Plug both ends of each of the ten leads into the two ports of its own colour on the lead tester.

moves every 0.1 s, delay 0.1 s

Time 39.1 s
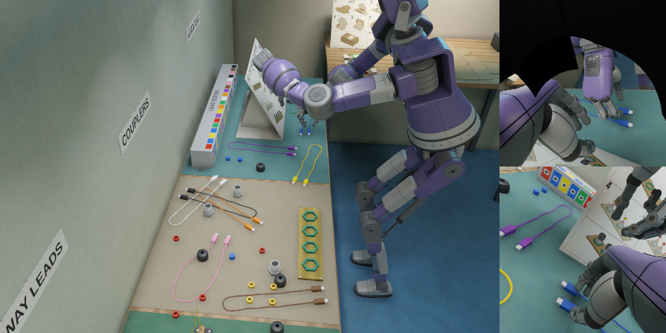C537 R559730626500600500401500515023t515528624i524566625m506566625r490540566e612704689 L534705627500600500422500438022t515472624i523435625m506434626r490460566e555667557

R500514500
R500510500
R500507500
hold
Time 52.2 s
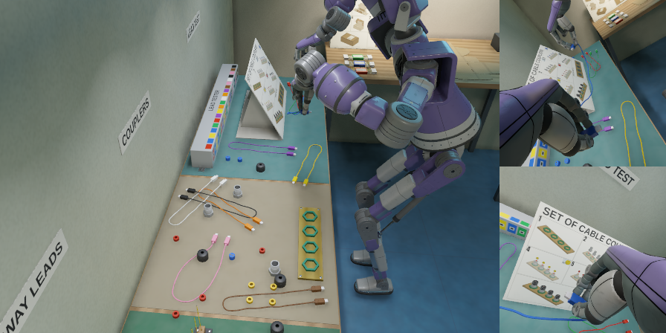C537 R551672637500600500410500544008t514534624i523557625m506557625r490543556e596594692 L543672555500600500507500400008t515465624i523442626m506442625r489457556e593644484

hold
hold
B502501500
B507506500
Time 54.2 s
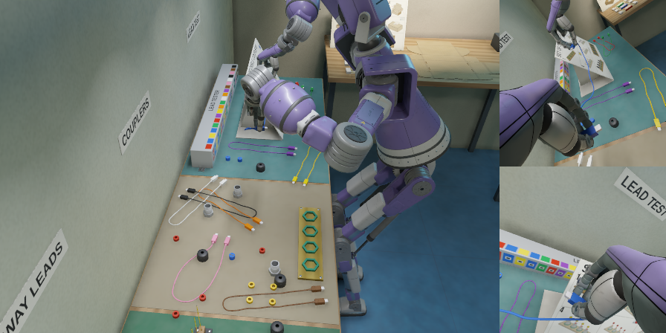C537 R515672612500600500410500544008t515534624i523557625m505557625r490543556e559594667 L506672530500600500507500400008t515465624i523442626m506441625r489457556e556644459

hold
hold
hold
hold
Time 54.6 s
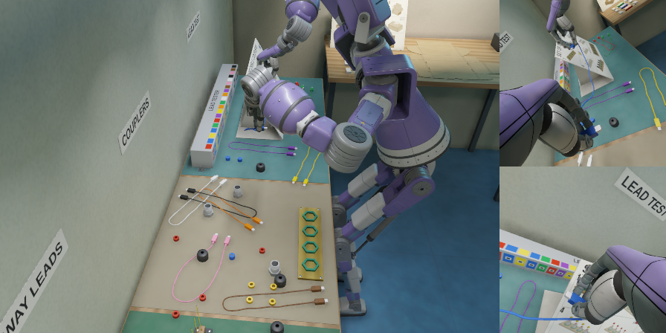C537 R514672612500600500410500544008t515534624i523557625m505557625r490543556e559594667 L505672530500600500507500400008t514465624i524442626m507441626r489457556e556644459

R502496505500498500500e504507511 L502498505500498500500
R506491511500495500500e511513524 L504494512500496500500
R510484521500490500500e526516537 L508489523500492500500
R513479529500487500500e541516543 L512485531500489500500
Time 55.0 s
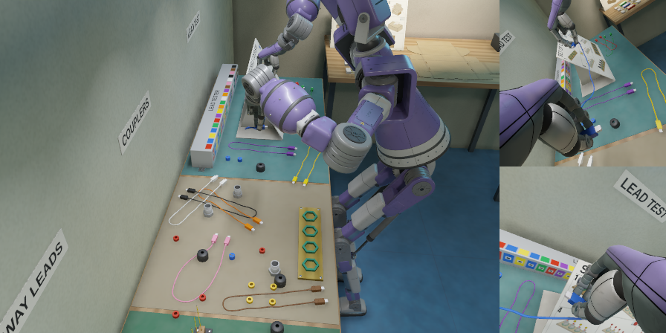C537 R516670615500600500408500540008t515534624i523557625m505557625r490543556e564598675 L506671533500600500510500401008t514465624i524442626m507441626r489457556e555643460

R516475533500485500500e552518544 L514483536500487500500
R517474534500484500500 L514483538500486500500
R516473534500484500500 L513483537501486500500
R516474534500484499500 L512484535501487500500
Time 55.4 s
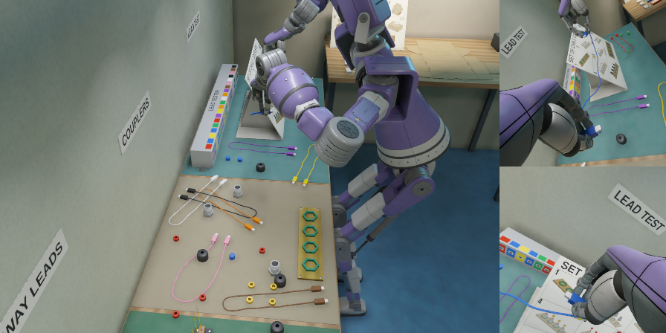C537 R522659628500600499402500519008t515534624i523557625m505557625r490543556e585608692 L512664548500600499529499404008t514465624i524442626m507441626r489457556e548640464

R516474533501485499500 L510487526501491500500
R515475531501485500500 L507491518500494500500
R511481524501488500500 L503496508500497499500t503486496i498508497m499507497
R507488516500492499500
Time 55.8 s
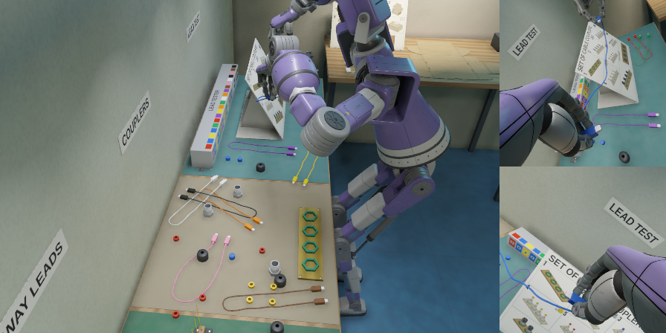C537 R529649641500600499400500498008t515534624i523557625m505557625r490543556e599623700 L516659558500600500540500408008t514465624i524442626m507441626r489457556e542638468

R503493508t501513496i499492497m500496498
R501498502501499500500
R500500500
hold
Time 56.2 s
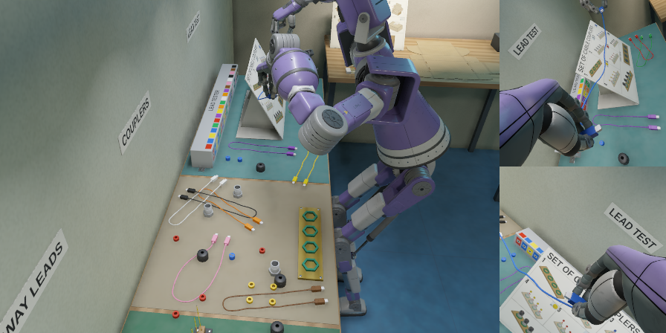C537 R530647644500600500400500493008t514534624i524557625m506558625r490543556e600625700 L516659558501600500540500408008t515465625i523442625m507441626r489457556e542638468

hold
R500500504 L500500504
R501500508 L501500508
R502500515 L502500516
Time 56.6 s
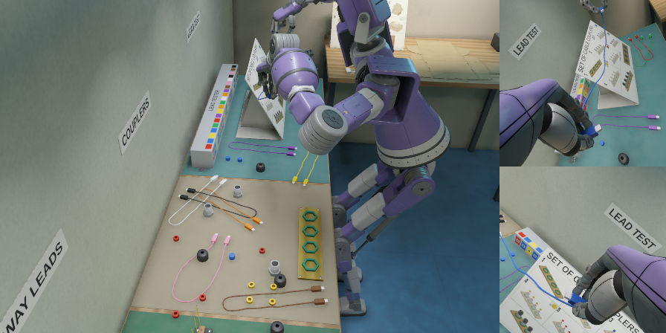C537 R530647645500600500400500493008t514534624i524557625m506558625r490543556e601626701 L516659559501600500540500408008t515465625i523442625m507441626r489457556e541638469

R502500521 L502500521e485494515
R502500525 L502500525e483493517
R502500524 L502500524
R502500519t503513496i498493497m500495498 L502500519
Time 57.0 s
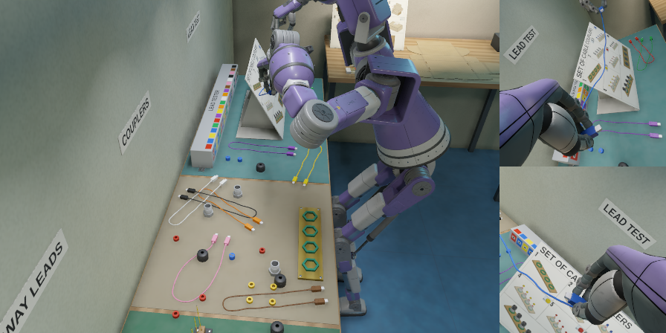C537 R531647654500600500400500493008t514534624i524557625m506558625r490543556e604634702 L517659567501600500540499408008t515465625i523442625m507441626r489457556e535635476

R502500512 L502499512
R501500505
L500500501
hold
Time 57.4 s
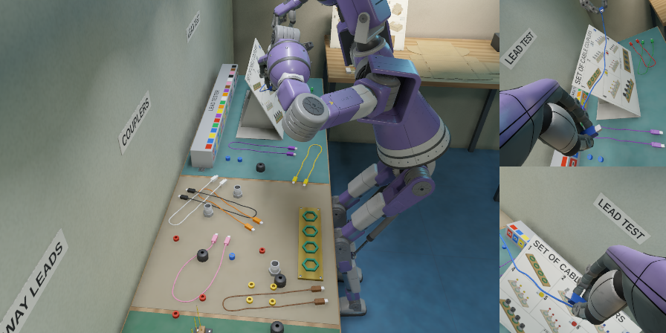C537 R532647658500600500400500493008t514534624i523557625m506558625r490543556e605636702 L517659571501600500540500408008t515465625i523442625m507441626r489457556e532635479

hold
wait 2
R500500501
R501500502
R501500503499501500500
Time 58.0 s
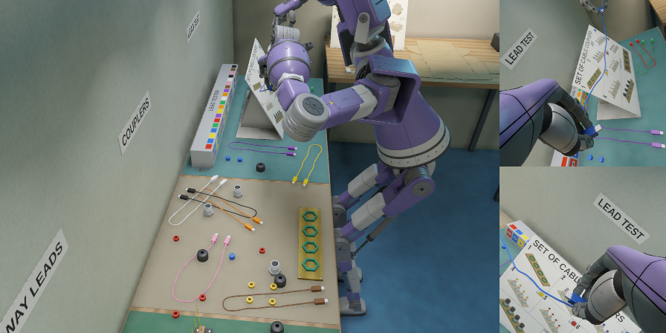C537 R532647658500600500400500493008t514534624i523557625m506558625r490543556e605636702 L517659571501600500540500408008t515465625i523442625m507441626r489457556e532635479

R501500503
R502500503500502500500
R502500503500502500500
R502501503
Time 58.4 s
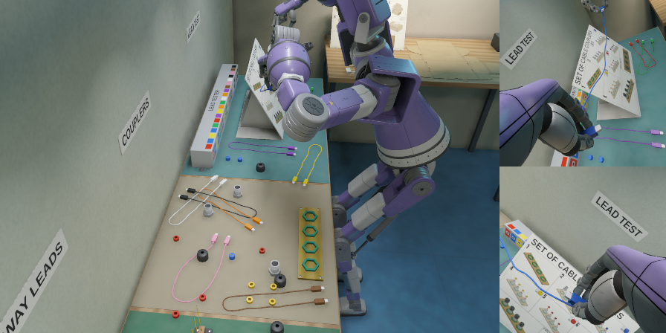C537 R532647659500600499400500496008t514534624i523557625m506558625r490543556e606638702 L517659571501600500540500408008t515465625i523442625m507441626r489457556e532635479

R501501504499501500500
R501501503499501500500
R501501502499501500500e501503501
Re500503501
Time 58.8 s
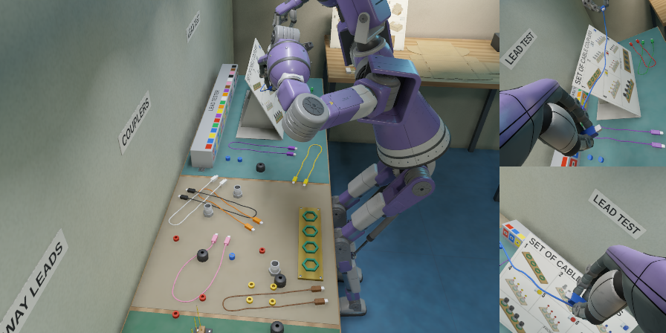C537 R533647661500600498400500497008t514534624i523557625m506558625r490543556e606639702 L517659571501600500540500408008t515465625i523442625m507441626r489457556e532635479

R500501500t504513496e500502501
R499501499e499500501
R499500498e500498501
R499500498500499500500e500497500
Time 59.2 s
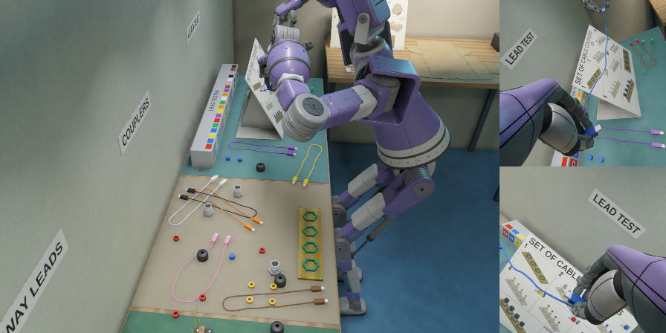C537 R533648660500600498400500497008t515534624i523557625m506558625r490543556e606640702 L517659571501600500540500408008t515465625i523442625m507441626r489457556e532635479

R498499497e483513501
R498500497500499500500e498496500 Le501500499
R498499496501499499500e499492500
R498495496501498500500e478513500
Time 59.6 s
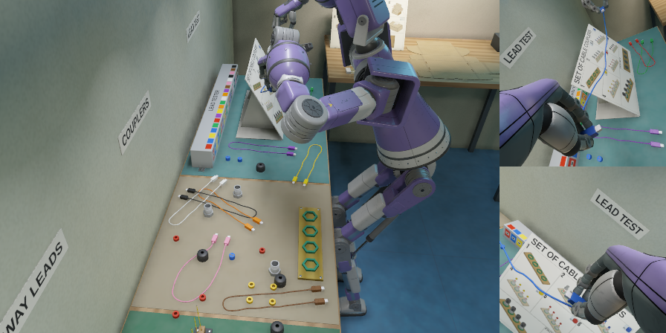C537 R532647659500600498400500495008t515534624i523557625m506558625r490543556e606637702 L517658572500600500540500408008t515465625i523442625m507441626r489457556e533634479

R499502497e475523501
R499499497501499501500e473523501 L500500500
R498498497501498501500e492502501
R498499496e472523500
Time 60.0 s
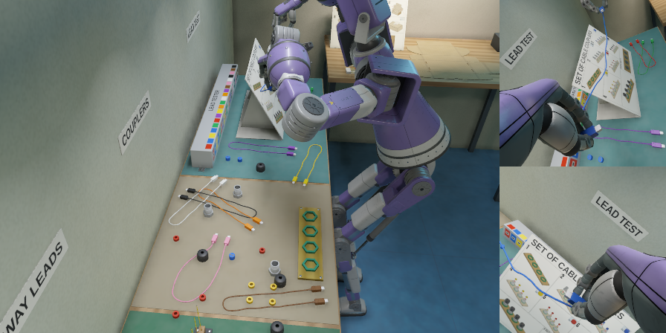C537 R532647659500600500400500495008t515534624i523557625m506558625r490543556e605637702 L517659572501600500540500408008t515465625i523442625m507441626r489457556e533635479

R498500496e473524500
Re474525500
R499501498500499500500e476524500
Re477523500
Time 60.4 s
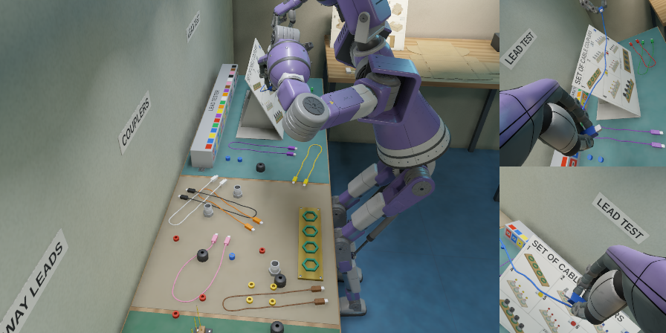C537 R531647658500600500400500494008t515534624i523557625m506558625r490543556e603637702 L517659571501600500540500408008t515465625i523442625m507441626r489457556e533635478

Re480522500
hold
Rt502513495
R501500501 L500500501
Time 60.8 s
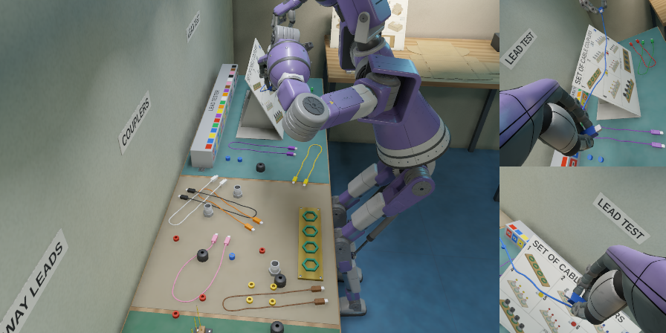C537 R531647658500600500400500493008t515534624i523557625m506558625r490543556e603638702 L517659571501600500540500408008t515465625i523442625m507441626r489457556e533635478

R501500504 L500500504
R501500508 L501500508
R501500514 L502500514
R502500518 L502500518
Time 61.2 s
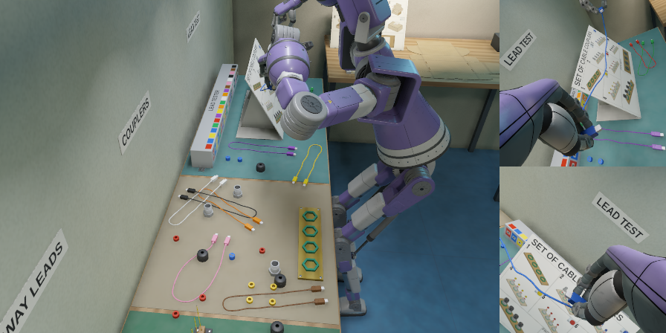C537 R532647661500600500400500493008t515534624i523557625m506558625r490543556e606638702 L517659574501600500540500408008t515465625i523442625m507441626r489457556e531634481

R501500517 L502500516
R501500511 L501500511
R500500505
hold
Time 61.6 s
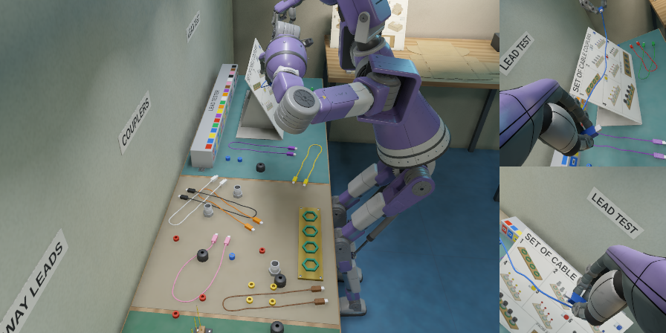C537 R532647666500600500400500493008t515534624i523557625m506558625r490543556e610638702 L518659579501600500540499408008t515465625i523442625m507441626r489457556e528633486

L500500500
hold
hold
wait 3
Re498503500
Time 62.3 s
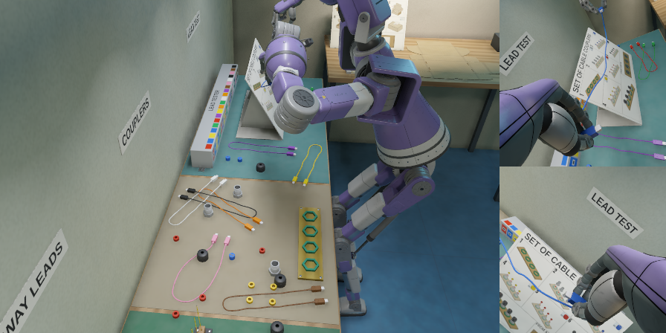C537 R532647666500600500400500493008t515534624i523557625m506558625r490543556e610638702 L518659579501600500540500408008t515465625i523442625m507441626r489457556e528633485

hold
hold
hold
Re498503500
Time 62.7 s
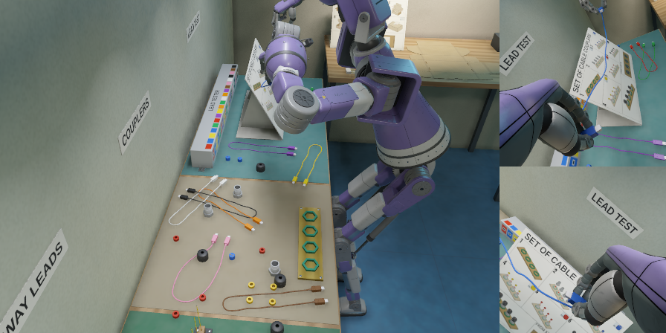C537 R532647666500600500400500493008t515534624i523557625m506558625r490543556e610638702 L518659579501600500540500408008t515465625i523442625m507441626r489457556e528633485

hold
hold
hold
Re501499501
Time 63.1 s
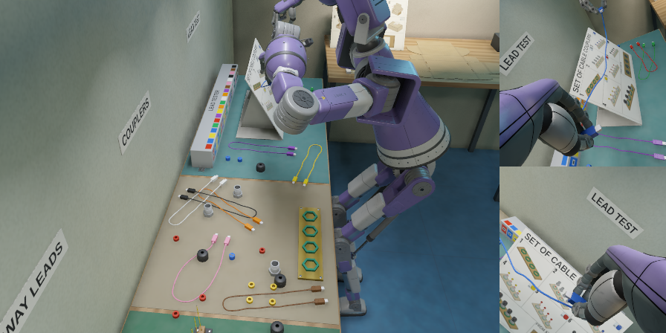C537 R532647666500600500400500493008t515534624i523557625m506558625r490543556e609639702 L518659579501600500540500408008t515465625i523442625m507441626r489457556e527634486

Re501499501
Re501500501
Re500501501
Re500501501
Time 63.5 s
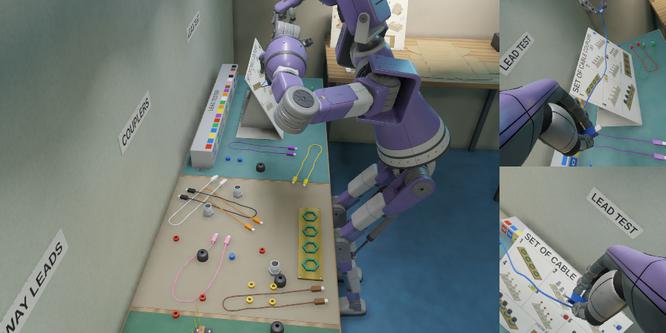C537 R532647666500600500400500493008t515534624i523557625m506558625r490543556e609639702 L518659579501600500540500408008t515465625i523442625m507441626r489457556e527634486

Re500500501
Re500500501
Re500501501
Re500501501
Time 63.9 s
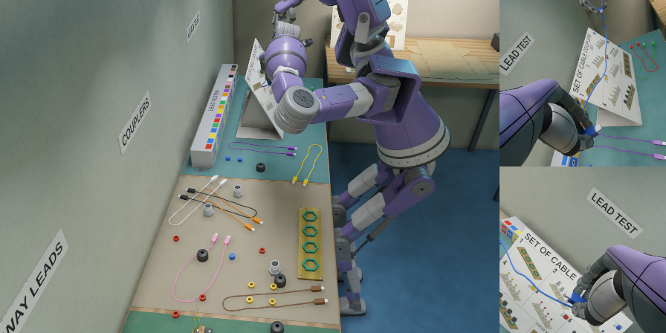C537 R532647666500600500400500493008t515534624i523557625m506558625r490543556e609639702 L518659579501600500540500408008t515465625i523442625m507441626r489457556e527633486

Rt501513497i499493498m500495498e500501501
Re500501501
Re500501501
Re500500501
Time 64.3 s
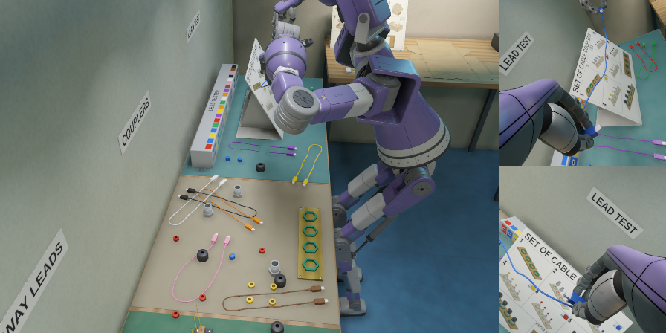C537 R532647666500600500400500493008t514534624i524557625m506558625r490543556e609639702 L518659579501600500540500408008t515465625i523442625m507441626r489457556e527634486

Re500500501
Re500501501
Re500501501 Lt503485495i499507498m499507497
Re500501501
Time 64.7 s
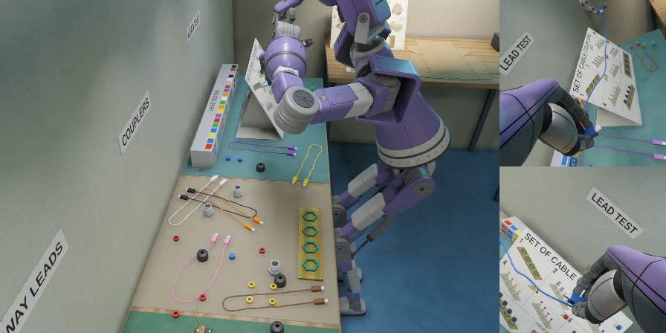C537 R532647666500600500400500493008t514534624i524557625m506558625r490543556e609639702 L518659579501600500540500408008t515465625i524442626m506441626r489457556e527634486

Re469532500
Re468533500
Re468533500
Re468533500
Re468533500
Re468533500
hold
Rt503513495
hold
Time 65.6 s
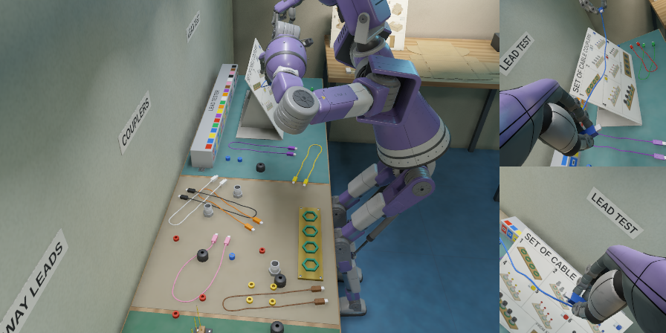C537 R532647666500600500400500493008t515534624i524557625m506558625r490543556e609639702 L518659579501600500540500408008t515465624i524442626m506441626r489457556e527634486

hold
R501500500
R501500501
Lt501486495i498508497
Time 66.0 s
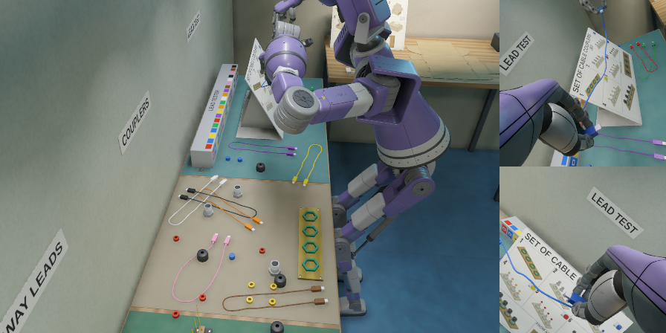C537 R532647666500600500400500493008t515534624i524557626m506558625r490543556e609640702 L518659579501600500540500408008t515465624i524442626m506441626r489457556e527634486

R500500501500501500500
R501500501
R501500502
R501500502e500503501
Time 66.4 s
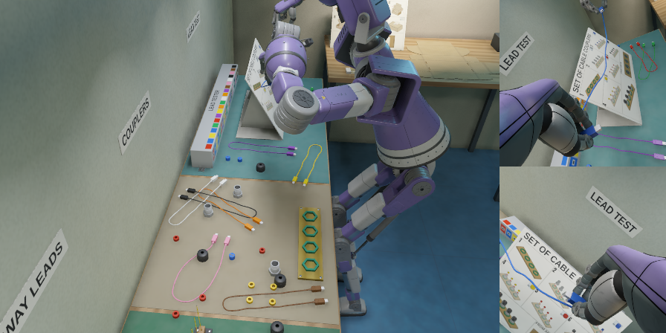C537 R533647667500600500400500494008t515534624i524557626m506558625r490543556e609640702 L518659579501600500540500408008t515465624i523442626m506441626r489457556e527634486

R501500501500501500500e500503501
R501500501e500502501
Re501502500
R500501501499500500500e501502501
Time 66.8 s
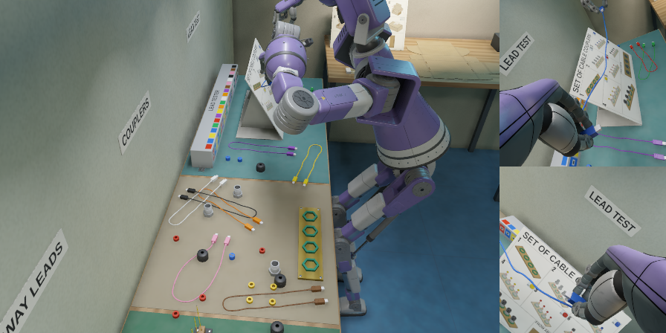C537 R533647667500600500400500495008t515534624i524557626m506558625r490543556e609641702 L518659579501600500540500408008t515465624i523442626m506441626r489457556e527634486

Re501502501
Re500501501
Re500500501
Re499500501
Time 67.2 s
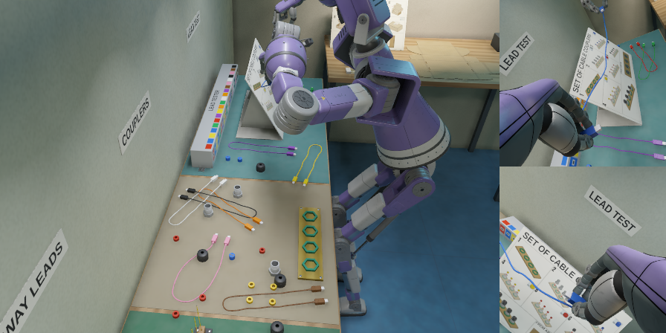C537 R533647667500600499400500495008t515534624i524557626m506558625r490543556e609641702 L518659579501600500540500408008t515465624i523442626m506441626r489457556e527634486

R500500499e499500501
Re497500500
R499500498500499500500e498500501
R499500498e498499501
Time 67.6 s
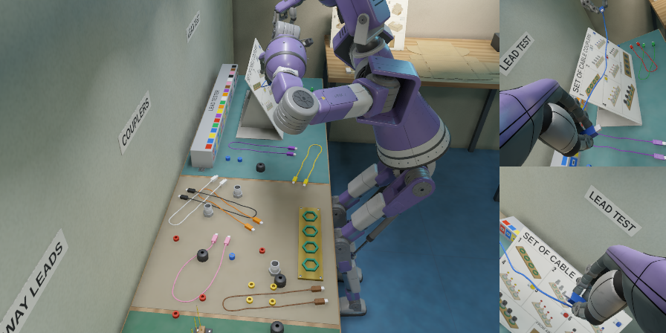C537 R533647667500600499400500495008t515534624i524557626m506558625r490543556e609641702 L518659579501600500540500408008t515465624i523442626m506441626r489457556e527634486

R499500498e498499501
R499499499e498499501
R499500499501499500500e498499501
R499499499e499499501
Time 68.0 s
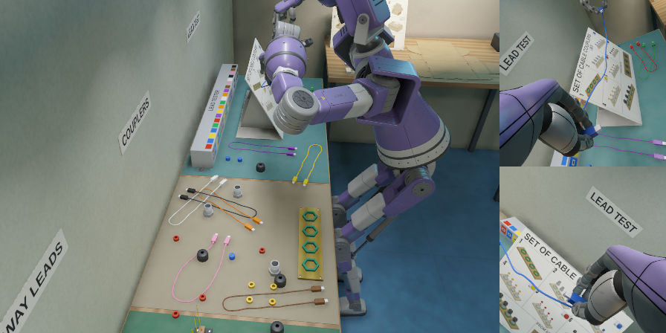C537 R532647666500600500400500494008t515534624i524557626m506558625r490543556e608641702 L518659579501600500540500408008t515465624i523442626m506441626r489457556e527634486

Re499499501
R500500499e499500501
Re500500501
Re500500501
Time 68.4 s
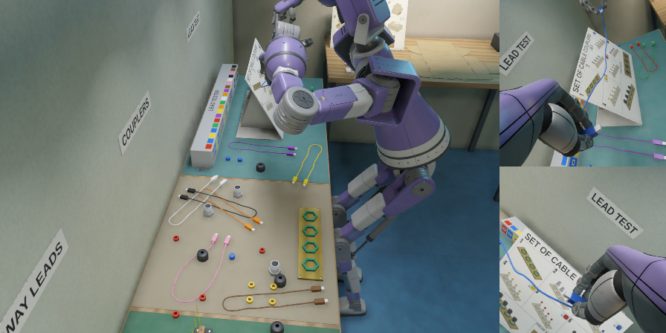C537 R532647666500600500400500493008t515534624i524557626m506558625r490543556e608641702 L518659579501600500540500408008t515465624i523442626m506441626r489457556e527634486

Rt502512496e500500501
Re500500501
Re500500501
hold
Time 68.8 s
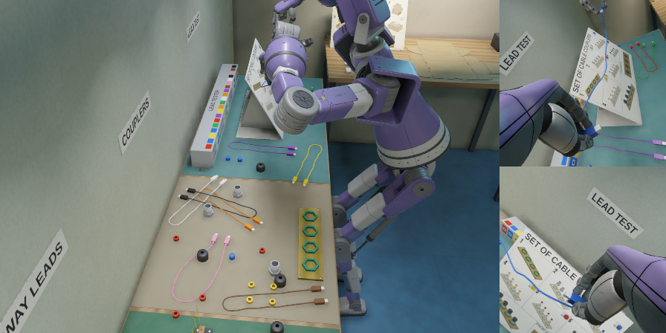C537 R532647666500600500400500493008t515534624i524557626m506558625r490543556e608641702 L518659579501600500540500408008t515465624i523442626m506441626r489457556e527634486

hold
hold
R499502502
R498507504500501500500
R497513507501502500500
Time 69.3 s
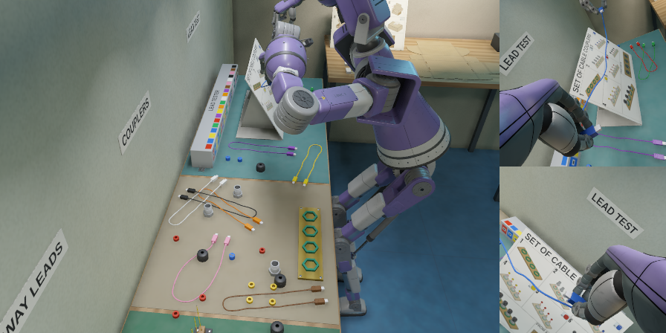C537 R532647666500600500400500493008t515534624i524557626m506558625r490543556e608641702 L518659579501600500540500408008t515465624i523442626m506441626r489457556e527634486

R497519509501503500500
R496525510501503499500
R495530510500503499500
R494534508
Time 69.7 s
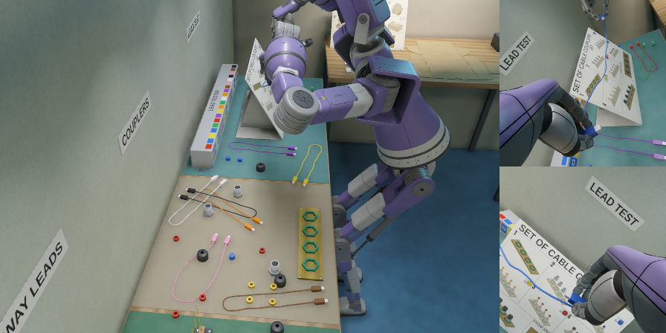C537 R531656670501600501400501497008t515534624i524557626m506558625r490543556e611645702 L518659579501600500540500408008t515465624i523442626m506441626r489457556e527634486

R493536504
R493536500e496536497
R493534495500499500500e492540497
R491534490500497501500e490539496
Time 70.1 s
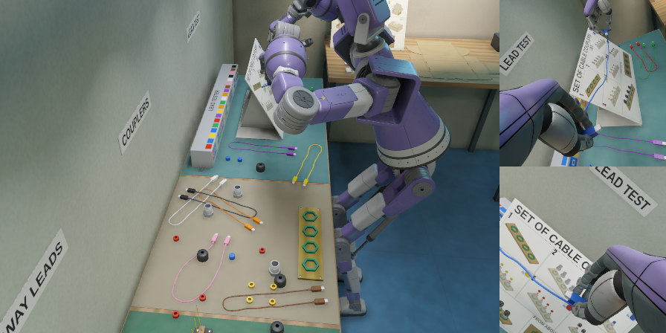C537 R528669672501600501400501499008t515534624i524557626m506558625r490543556e613654701 L518659579501600500540500408008t515465624i523442626m506441626r489457556e527634486

R490533487499496501500e491530495
R493524489499496500500e494520496
R496513492e497512498
R498507495
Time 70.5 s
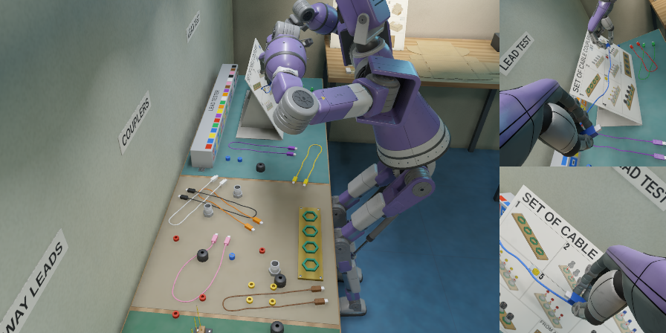C537 R525681667501600500400501494008t515534624i524557626m506558625r490543556e610664700 L518659579501600500540500408008t515465624i523442626m506441626r489457556e527634486

R500503498500500501500
hold
hold
hold
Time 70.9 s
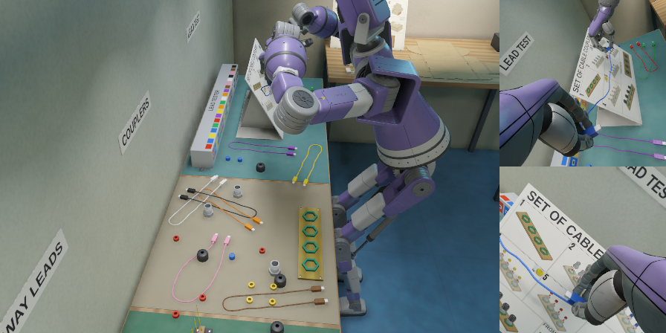C537 R525682666499600500400499494008t515534624i524557626m506558625r490543556e610665699 L518659579501600500540500408008t515465624i523442626m506441626r489457556e527634486

Re498504499
Re491516495
Re487526492
Re484529490
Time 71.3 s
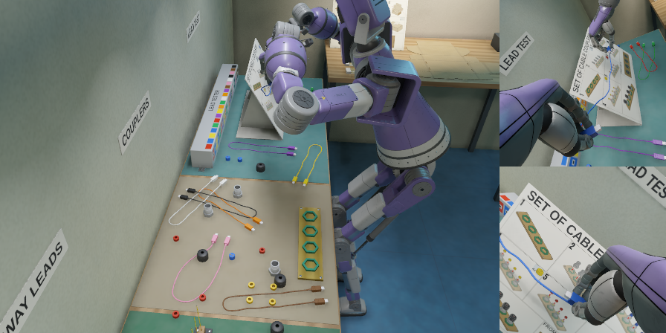C537 R525682666500600500400500494008t515534624i524557626m506558625r490543556e607670698 L518659579501600500540500408008t515465624i523442626m506441626r489457556e527634486

Re482530488
R500500500e480531485
Re481526485
hold
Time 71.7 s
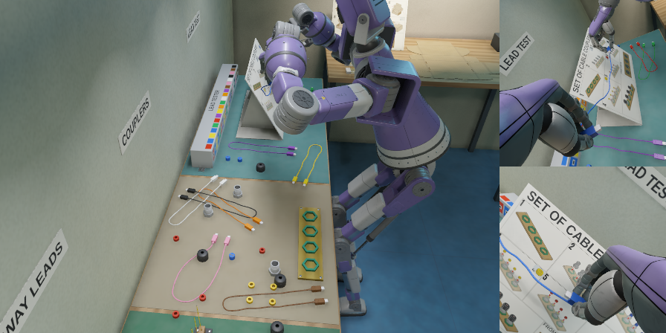C537 R525682666499600500400499494008t515534624i524557626m506558625r490543556e600683692 L518659579501600500540500408008t515465624i523442626m506441626r489457556e527634486

hold
hold
R498497491500501499500t502514496i498491497m499493497e497489506 L495504494500495500500t501484494i499509496m500509496
R495494480499503499500t502517495i498490496m499491496e493477512 L488510486500489500500t501482493i498511495m500510495
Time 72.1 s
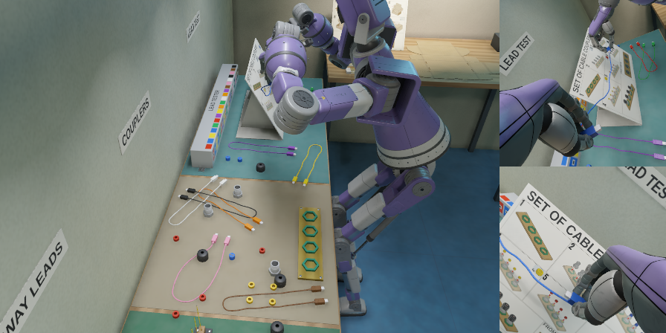C537 R525682665500600500400500494008t515534624i524557626m506558625r490543556e598682692 L517660579501600500542500409008t515465624i523442626m506441626r489457556e528634485

R492490467498506499500t502517494 L480517477500483500500t501481493
R491488457497508498500t503519494i498489496 L474522471500478500500t502481493i498510496
R490486453497509498500e449483497 L470524467500475501500
R489485450496509498500e437493485 L469526466500473501500
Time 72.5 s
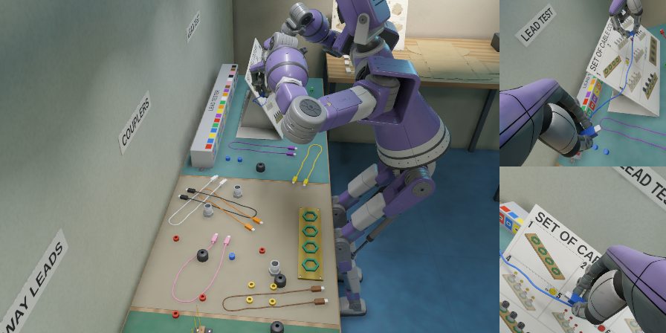C537 R521677650503600497400503505008t515534624i523557625m505557625r490543556e586671696 L507668568500600500566500425007t514465624i523443625m507442626r489457556e533638477

R488484448496509499500e435488480 L469527465500473500500
R487483445496510499500e436475479 L467528463500471500500
R486483442496511499500e437466474 L464529460500469500500
R485483442496511499500e441460468 L464530460500469500500
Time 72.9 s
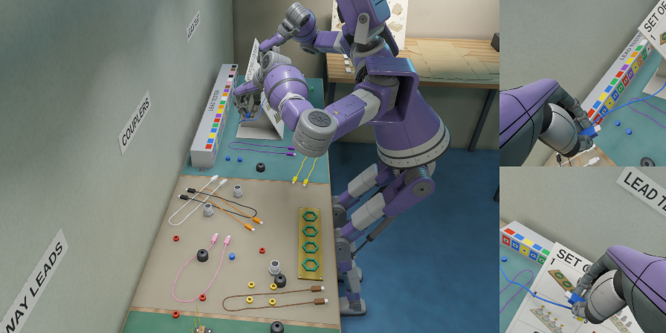C537 R516671627504600491402505518008t515534624i523557626m505557625r490543556e559663686 L494679553501600501591500457007t514465624i523443625m507442626r489457556e539643471

R481484443497514499500e447450466 L463531459499469501500
R473488448500519500500e453442459 L464530461499469501500
R465494455503525501500e460440453 L464529461500469501500
R459505467507530501500e468449450 L465530461500470500500
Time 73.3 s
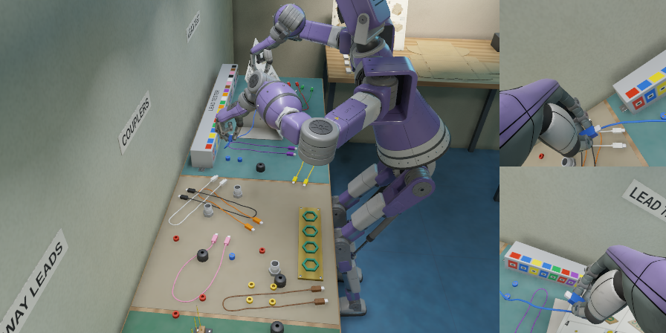C537 R505666606502600491410505543008t515534624i523557626m505557625r490543556e539641670 L479692537500600501600500500007t514465624i523443625m507442626r489457556e540648470

R458517479508533500500e475462449 L468527464500472500500t504480493i499509497
R463532489506534500500e481482456 L475520474499479500500
R469544493503535500500e484495459 L484513484499487501500
R475554497501535500500e486507463 L493506494499494501500
